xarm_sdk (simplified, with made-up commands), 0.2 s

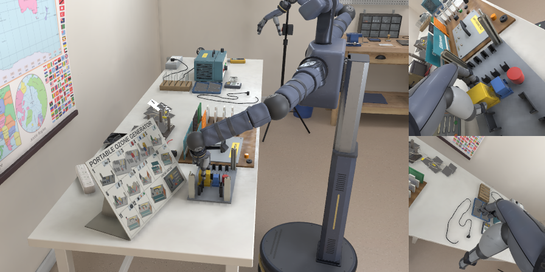R 360 -412 441, 0 0 -100, 100 0 0, 96, tips 15 -12 123, 21 106 124, 4 106 125, -13 107 122, -28 104 102. L 422 553 55, 1 0 -100, -16 99 0, 28, tips 16 -25 124, 23 -68 124, 7 -68 125, -10 -43 56, -22 -42 51. Base. Camera -45 1950 909, 29 -86 -42, -95 -32 0
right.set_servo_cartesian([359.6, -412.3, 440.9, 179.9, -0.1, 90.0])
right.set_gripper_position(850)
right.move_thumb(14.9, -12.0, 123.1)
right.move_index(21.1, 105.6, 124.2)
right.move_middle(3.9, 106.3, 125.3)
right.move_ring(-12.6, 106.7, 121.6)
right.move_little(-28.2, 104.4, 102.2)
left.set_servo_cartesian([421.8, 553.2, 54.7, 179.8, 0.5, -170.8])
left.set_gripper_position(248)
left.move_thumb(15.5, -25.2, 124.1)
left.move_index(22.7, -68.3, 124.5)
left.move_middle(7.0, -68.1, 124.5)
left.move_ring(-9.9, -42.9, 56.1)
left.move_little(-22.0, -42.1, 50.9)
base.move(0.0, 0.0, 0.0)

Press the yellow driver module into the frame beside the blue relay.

right.set_servo_cartesian([361.5, -410.7, 441.2, 180.0, 0.0, 90.0])
left.set_servo_cartesian([421.5, 554.2, 53.6, 179.8, 0.2, -170.9])
left.set_gripper_position(117)
left.move_thumb(17.6, -54.2, 114.1)
left.move_index(21.7, -55.3, 121.5)
left.move_middle(5.5, -55.3, 119.5)
left.move_ring(-10.0, -42.8, 56.0)
left.move_little(-21.6, -42.2, 50.9)
